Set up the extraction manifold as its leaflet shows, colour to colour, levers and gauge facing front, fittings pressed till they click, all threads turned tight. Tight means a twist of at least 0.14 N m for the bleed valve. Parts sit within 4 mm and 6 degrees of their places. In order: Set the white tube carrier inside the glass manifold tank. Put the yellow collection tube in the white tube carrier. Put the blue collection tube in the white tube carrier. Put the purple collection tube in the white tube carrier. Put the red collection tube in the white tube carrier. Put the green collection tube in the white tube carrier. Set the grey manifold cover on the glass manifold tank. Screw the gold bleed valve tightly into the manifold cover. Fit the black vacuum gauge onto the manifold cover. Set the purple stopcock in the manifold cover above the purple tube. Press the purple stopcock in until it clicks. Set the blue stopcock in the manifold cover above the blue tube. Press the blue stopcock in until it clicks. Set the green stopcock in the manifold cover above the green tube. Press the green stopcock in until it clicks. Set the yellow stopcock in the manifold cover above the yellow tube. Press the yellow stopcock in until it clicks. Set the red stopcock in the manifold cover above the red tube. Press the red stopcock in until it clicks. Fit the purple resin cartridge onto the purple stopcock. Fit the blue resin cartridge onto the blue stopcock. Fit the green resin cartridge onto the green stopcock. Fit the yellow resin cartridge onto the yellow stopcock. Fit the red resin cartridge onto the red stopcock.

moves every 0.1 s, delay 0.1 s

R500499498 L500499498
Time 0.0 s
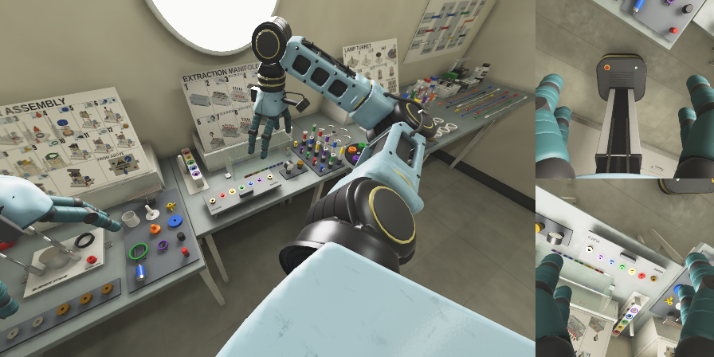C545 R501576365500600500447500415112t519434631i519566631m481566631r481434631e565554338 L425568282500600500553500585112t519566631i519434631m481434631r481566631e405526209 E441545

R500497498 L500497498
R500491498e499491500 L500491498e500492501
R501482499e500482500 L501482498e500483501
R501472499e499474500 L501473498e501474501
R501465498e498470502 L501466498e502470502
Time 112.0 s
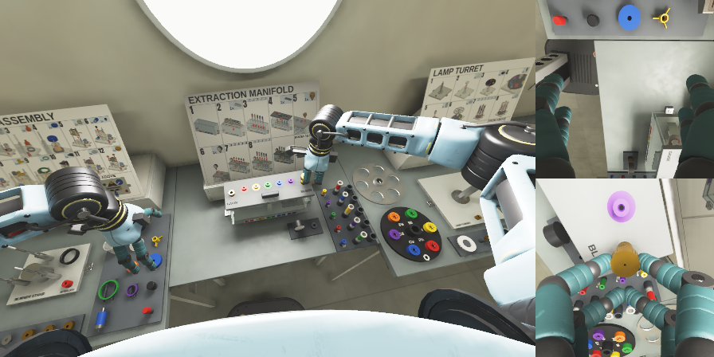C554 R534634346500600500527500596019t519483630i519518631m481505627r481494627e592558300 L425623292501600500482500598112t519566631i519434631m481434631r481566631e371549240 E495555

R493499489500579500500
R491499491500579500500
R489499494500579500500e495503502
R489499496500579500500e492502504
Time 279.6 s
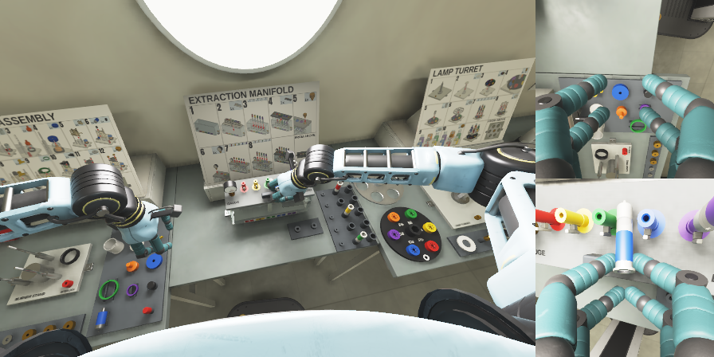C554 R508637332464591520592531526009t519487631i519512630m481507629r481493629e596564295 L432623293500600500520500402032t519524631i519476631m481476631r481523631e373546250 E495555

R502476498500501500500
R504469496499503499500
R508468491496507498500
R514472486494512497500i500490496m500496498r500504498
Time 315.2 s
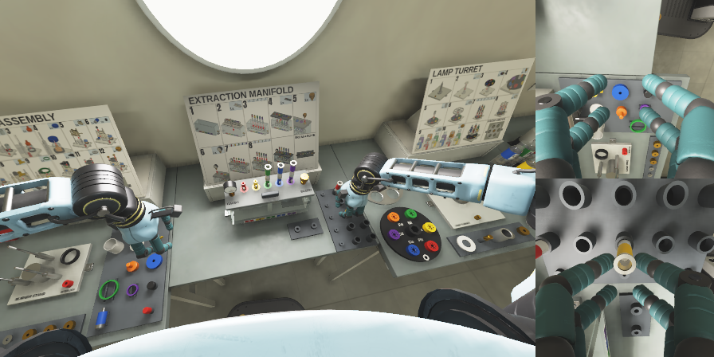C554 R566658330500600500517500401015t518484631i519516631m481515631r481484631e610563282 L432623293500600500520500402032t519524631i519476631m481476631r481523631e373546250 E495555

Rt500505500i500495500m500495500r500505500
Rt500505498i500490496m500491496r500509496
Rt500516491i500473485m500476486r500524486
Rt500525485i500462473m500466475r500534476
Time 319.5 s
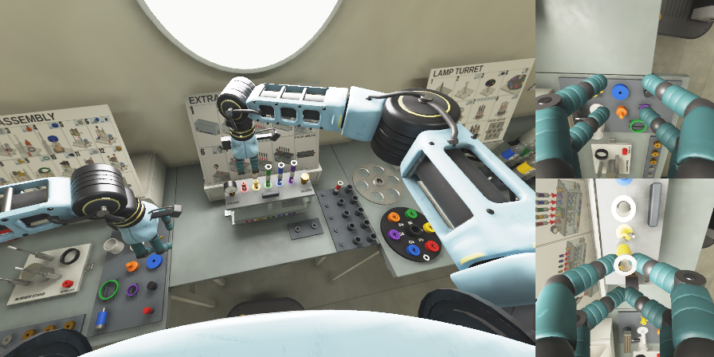C554 R484615342500600500518500402007t518489629i519512631m481505628r481495628e554552310 L432623293500600500520500402032t519524631i519476631m481476631r481523631e373546250 E495555

R503499499
hold
Rt500525486i500459466
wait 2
R501503500497500499500
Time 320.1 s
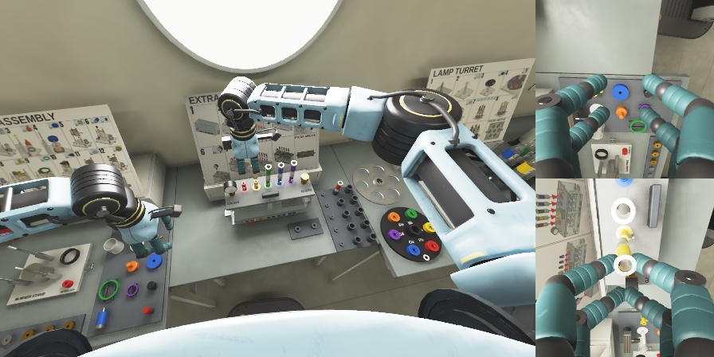C554 R485615342500600500518500402007t518488629i519512631m481505628r481495628e554551310 L432623293500600500520500402032t519524631i519476631m481476631r481523631e373546250 E495555

R500505500495500498500
R500507500495500498500
R500507499
hold
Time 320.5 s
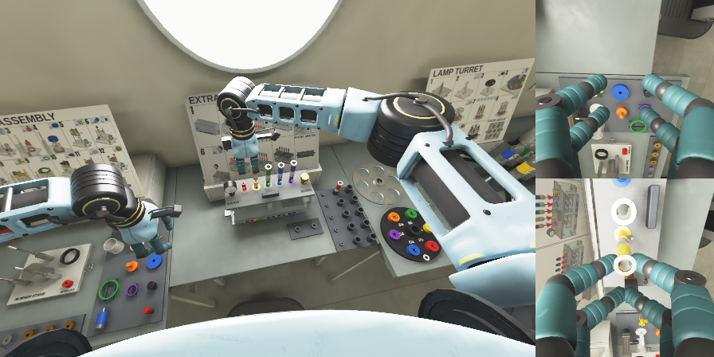C554 R485616342502600496518496402007t518488629i519512631m481505628r481495628e552552310 L432623293500600500520500402032t519524631i519476631m481476631r481523631e373546250 E495555

hold
hold
hold
hold
hold
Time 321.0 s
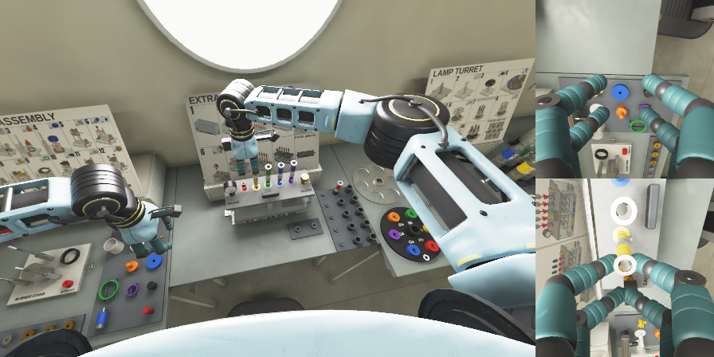C554 R485618342502600495518495402007t518488629i519512631m481505628r481495628e551553310 L432623293500600500520500402032t519524631i519476631m481476631r481523631e373546250 E495555

R501501499
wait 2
R501504499
R502507499
R502510499
R503512499
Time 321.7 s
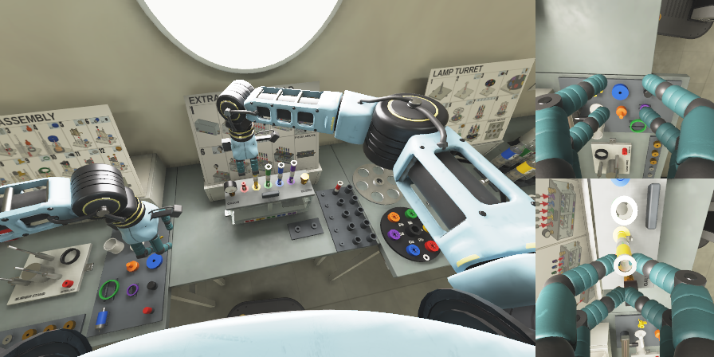C554 R484618342502600495518495402007t518488629i519512631m481505628r481495628e551553310 L432623293500600500520500402032t519524631i519476631m481476631r481523631e373546250 E495555

R503514500
R503515500
R503514500499500501500t500526484i500461470
hold
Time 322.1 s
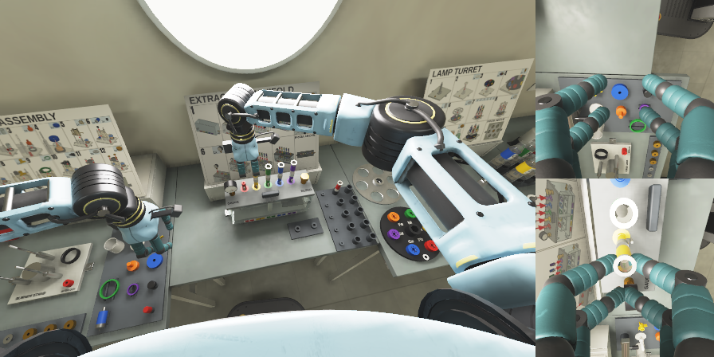C554 R485620343503600496518495402007t518488629i519511630m481505628r481495628e551554310 L432623294500600500520500402032t519524631i519476631m481476631r481523631e373546251 E495555

hold
hold
R502506500t500519490i500467480m500474482r500525482
R501503500t500507497i500488495m500491495r500509495
R501500499t500499500i500501500m500501500r500499500
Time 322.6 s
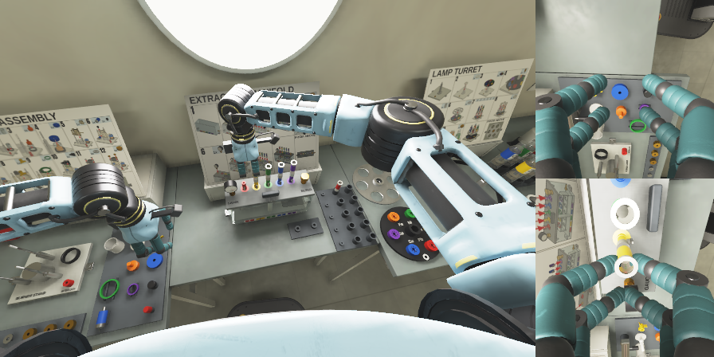C554 R485620343503600495518495402007t518489628i519512630m481505628r481495628e551555310 L433623294500600500520500402032t519524631i519476631m481476631r481523631e373546251 E495555

R501498499t500497500i500503500m500503500r500497500
R501493499t500495501i500504500m500504500r500496500
R501485499
R501474498t500499500
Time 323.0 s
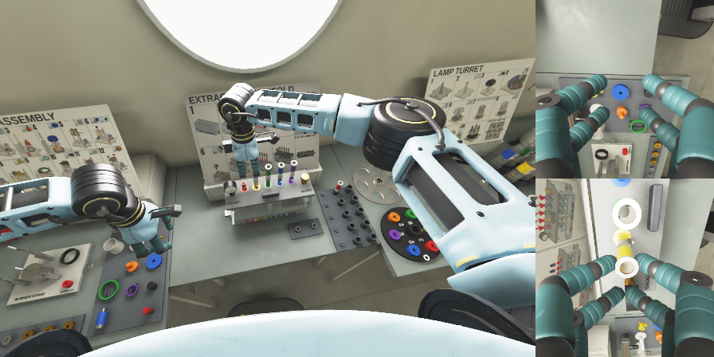C554 R485620342502600495518494402015t518485628i519517630m481508628r481491628e551554309 L433623293500600500520500402032t519524631i519476631m481476631r481523631e373546250 E495555

R503466498t500500501i500502500m500507501r500494501
R512466500r500494501
R523469503t500497502m500508502r500493502
R541479506501500500500i500502501m500506502r500494502
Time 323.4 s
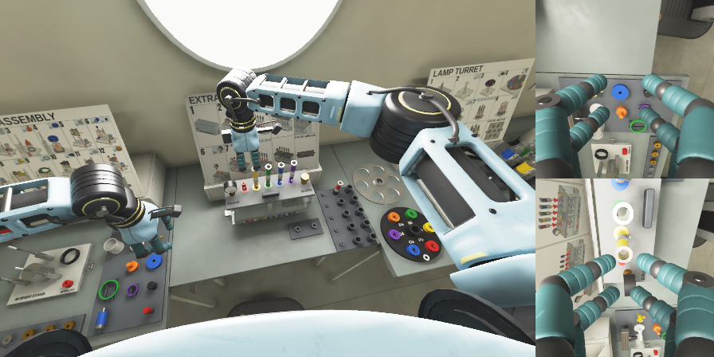C554 R486610342502600495518495402018t518484630i519519630m481514629r481486629e553550310 L433623293500600500520500402032t519524631i519476631m481476631r481523631e373546250 E495555

R556487508t500496501r500495502
R567497510m500503501
R573504510501501501500
R574511511r500498500
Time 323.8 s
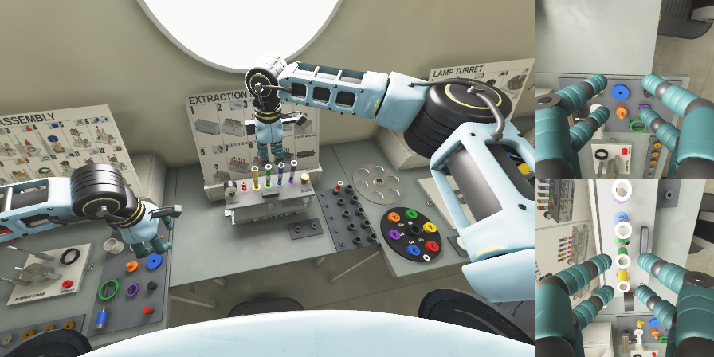C554 R503606345501600496518496402024t518480631i519520631m481519631r481481631e566548309 L433623293500600500520500402032t519524631i519476631m481476631r481523631e373546250 E495555

R573517510m500501500r500499500
R572522510501500500500
R571526510
R570529510502500500500
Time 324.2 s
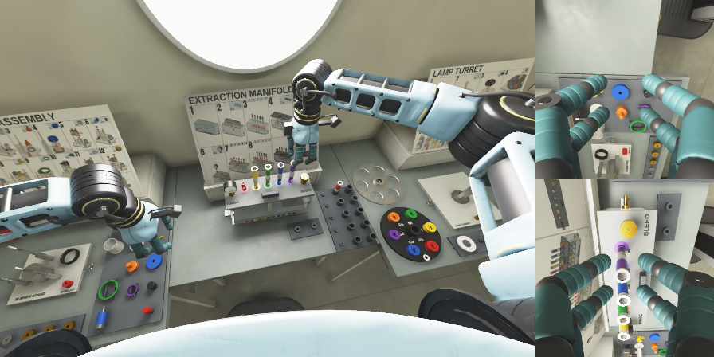C554 R525612349500600497518497402024t518480631i519520631m481520631r481480631e584550305 L432623293500600500520500402032t519524631i519476631m481476631r481523631e373546250 E495555

R568533509
R565538509
R561543508501501500500
R555550508
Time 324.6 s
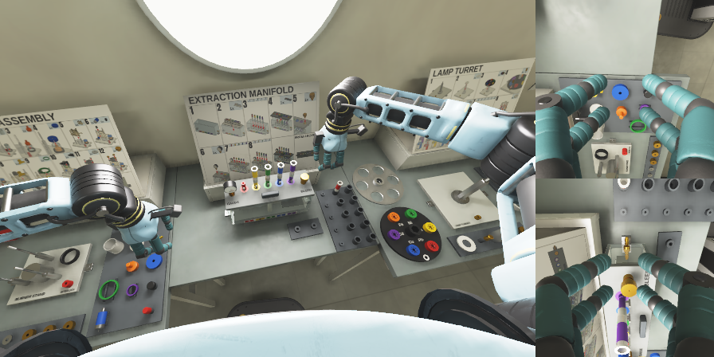C554 R546622352500600498518499402024t518480631i519520631m481520631r481480631e596553298 L432623293500600500520500402032t519524631i519476631m481476631r481523631e373546250 E495555

R548555506e510516489
R536555504e502517495
R524552502502500499500e497517499
R513540501
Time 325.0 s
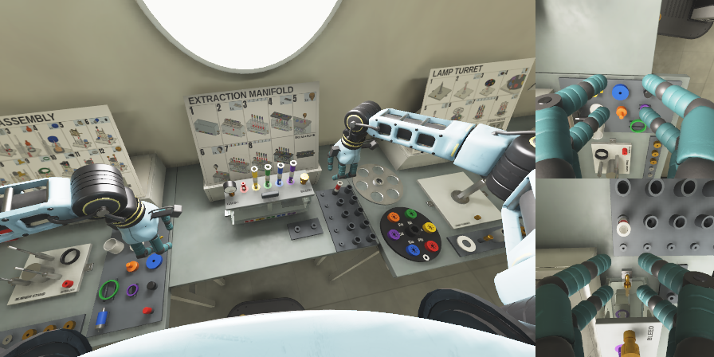C554 R560639354500600499517499401024t518480631i519520631m481520631r481480631e600559294 L432623293500600500520500402032t519524631i519476631m481476631r481523631e372546250 E495555

R506528500
R502515499501500500500
hold
R500503499
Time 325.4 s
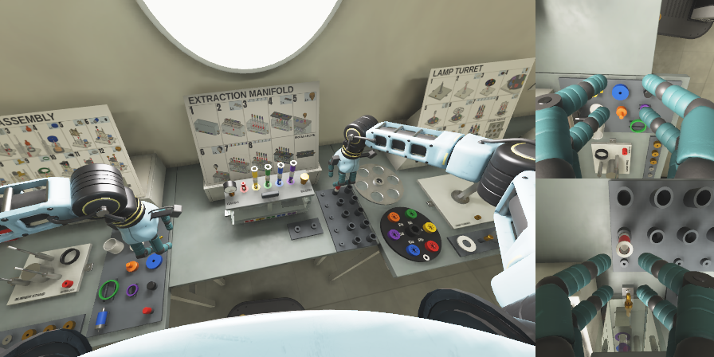C554 R562648355500600500517500401024t518480631i519520631m481520631r481480631e599562294 L432623293500600500520500402032t519524631i519476631m481476631r481523631e373546250 E495555

hold
R500500499
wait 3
R500499499
R499498499
hold
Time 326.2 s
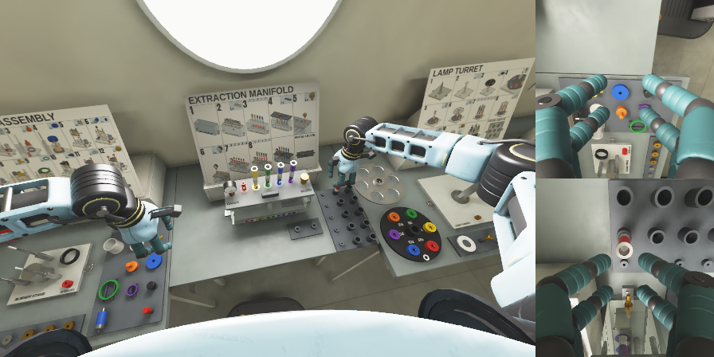C554 R562648355500600500517500401024t518480631i519520631m481520631r481480631e598563294 L432623293500600500520500402032t519524631i519476631m481476631r481523631e373546250 E495555

hold
hold
hold
R501506499
R501512499
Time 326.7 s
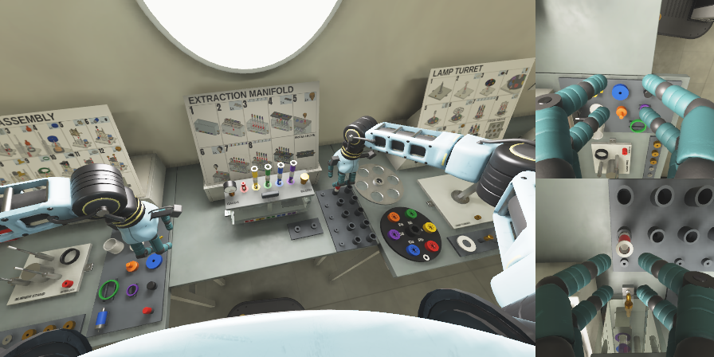C554 R562648355500600500517500401024t518480631i519520631m481520631r481480631e598563294 L432623293500600500520500402032t519524631i519476631m481476631r481523631e373546250 E495555

R501520499
R501523499
R500522499
R500517499
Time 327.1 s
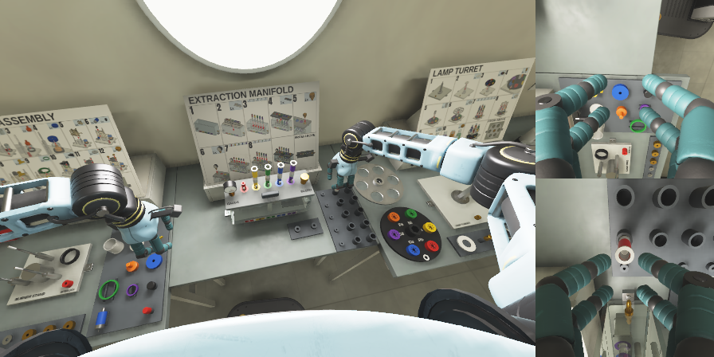C554 R562653355500600500517500401024t518480631i519520631m481520631r481480631e597565295 L432623293500600500520500402032t519524631i519476631m481476631r481523631e373546250 E495555

hold
hold
hold
hold
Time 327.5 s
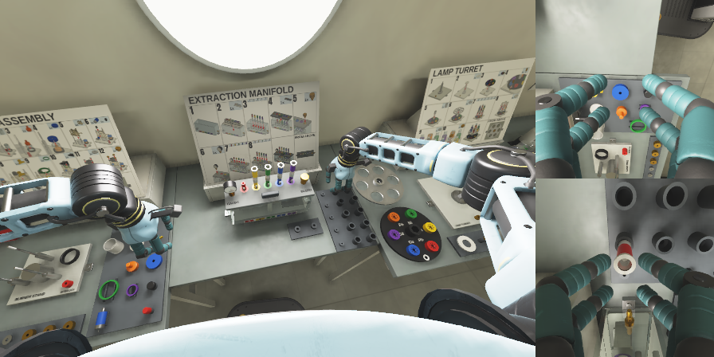C554 R562658355500600500517500401024t518480631i519520631m481520631r481480631e595567295 L432623293500600500520500402032t519524631i519476631m481476631r481523631e373546250 E495555

Rt501504500i500494500m500495500r500505500
hold
R501500499t500504500r500505500
Rt500504500i500494500m500495500r500505500
Rt500504500i500494500m500495500r500505500
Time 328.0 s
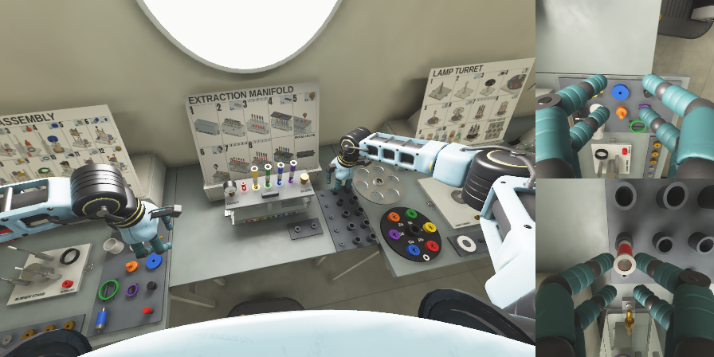C554 R562658355500600500517500401016t519484631i519515631m481516631r481484631e595567295 L432623293500600500520500402032t519524631i519476631m481476631r481523631e373546250 E495555

Rt500504500r500505500
Rt500505498i500492496m500493497r500507497
Rt500516492i500475486m500478488r500522488
Rt500525485i500462473m500466476r500534476
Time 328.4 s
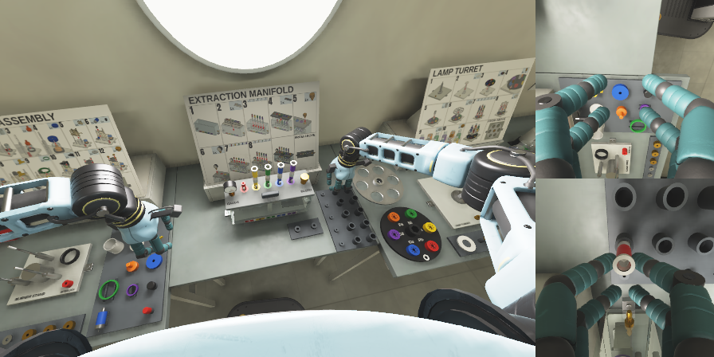C554 R562658355500600500517500401011t519486631i519513632m481512631r481489631e595567295 L432623293500600500520500402032t519524631i519476631m481476631r481523631e373546250 E495555

Rt500527484i500460470m500468475r500532475
Rt500527484i500459468m500468475r500532474
hold
Ri500458467r500532474
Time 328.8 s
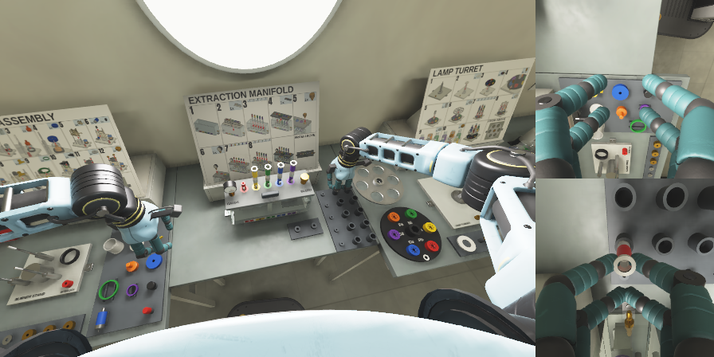C554 R562658355500600500517500401007t519488630i519512631m481505628r481495628e595567295 L432623293500600500520500402032t519524631i519476631m481476631r481523631e373546250 E495555

R500499499
hold
R500498499
R500490499
R499479499
R497461499
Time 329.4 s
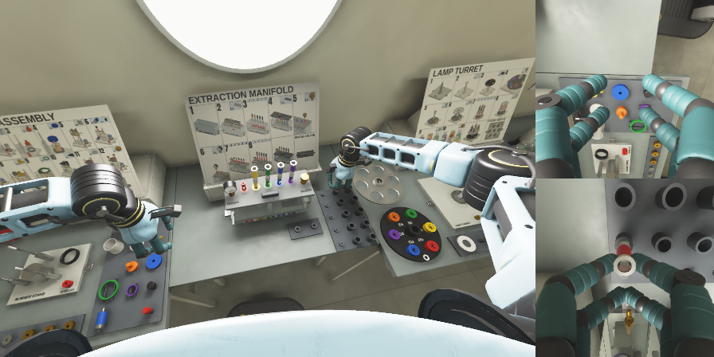C554 R562657354500600500517500401007t519488630i519512631m481505628r481495628e596567295 L432623293500600500520500402032t519524631i519476631m481476631r481523631e373546250 E495555

R493446498
R486435496
R477431495
R468431493
